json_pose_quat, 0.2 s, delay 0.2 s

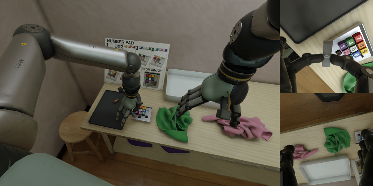R 396 -76 1129, 0 0 -100, 0 100 0, 126, tips 0 -75 145, 23 74 147, 0 74 147, -23 74 147. L 482 206 869, -3 2 -100, 88 -47 -3, 9, tips 0 15 129, 23 -82 143, 0 -12 130, -23 -83 143. Base. Camera 129 29 1455, 63 24 -74, 35 -93 0
{"right": {"position": [0.396, -0.076, 1.129], "rotation": [0.001, 0.000, -1.000, 0.001], "gripper": 0.126, "thumb": [0.000, -0.075, 0.145], "index": [0.023, 0.074, 0.147], "middle": [0.000, 0.074, 0.147], "ring": [-0.023, 0.074, 0.147]}, "left": {"position": [0.482, 0.206, 0.869], "rotation": [0.015, -0.858, -0.514, 0.009], "gripper": 0.009, "thumb": [0.000, 0.015, 0.129], "index": [0.023, -0.082, 0.143], "middle": [0.000, -0.012, 0.130], "ring": [-0.023, -0.083, 0.143]}, "base": [0.000, 0.000, 0.000]}

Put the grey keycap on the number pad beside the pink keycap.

{"right": {"position": [0.396, -0.076, 1.130]}, "left": {"position": [0.500, 0.176, 0.857], "rotation": [0.008, -0.675, -0.737, 0.007], "gripper": 0.000, "thumb": [0.000, 0.011, 0.127], "middle": [0.000, -0.007, 0.128]}}
